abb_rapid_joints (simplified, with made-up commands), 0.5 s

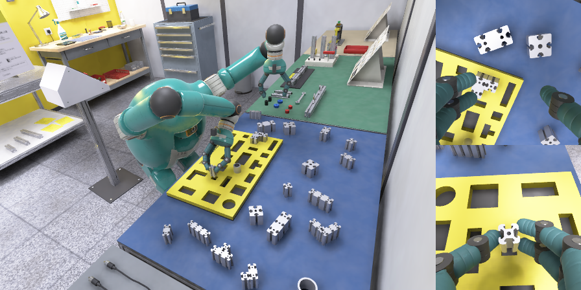R joints 155 35 -105 110 -72 109 80, 438 -112 66, 20 -71 -68, -96 -27 0, 15, tips 0 -16 145, 12 16 147, -12 16 147. L joints 156 93 -83 110 -57 111 88, 422 286 210, -1 0 -100, 84 54 -1, 67, tips 0 43 145, 12 -41 147, -12 -41 147. Torso joints 259. Base. Camera 1031 -585 655, -64 55 -55, 70 71 -11
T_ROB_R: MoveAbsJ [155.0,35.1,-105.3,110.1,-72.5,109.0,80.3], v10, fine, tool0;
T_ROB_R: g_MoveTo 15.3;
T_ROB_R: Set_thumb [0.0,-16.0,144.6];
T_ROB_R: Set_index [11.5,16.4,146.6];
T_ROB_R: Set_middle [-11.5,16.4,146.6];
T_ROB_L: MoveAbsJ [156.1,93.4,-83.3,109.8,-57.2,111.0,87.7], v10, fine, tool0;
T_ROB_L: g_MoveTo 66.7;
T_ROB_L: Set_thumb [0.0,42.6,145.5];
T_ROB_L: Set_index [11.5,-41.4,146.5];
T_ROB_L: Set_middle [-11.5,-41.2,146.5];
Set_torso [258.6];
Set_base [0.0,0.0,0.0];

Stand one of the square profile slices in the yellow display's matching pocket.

T_ROB_R: MoveAbsJ [154.0,34.5,-105.6,108.2,-71.8,109.1,80.4], v20, fine, tool0;
T_ROB_R: g_MoveTo 0.5;
T_ROB_R: Set_thumb [0.0,-6.8,140.8];
T_ROB_R: Set_index [11.5,8.6,144.3];
T_ROB_R: Set_middle [-11.5,9.2,143.4];
T_ROB_L: g_MoveTo 67.1;
T_ROB_L: Set_thumb [0.0,43.3,145.4];
T_ROB_L: Set_index [11.5,-41.7,146.5];
T_ROB_L: Set_middle [-11.5,-41.8,146.5];
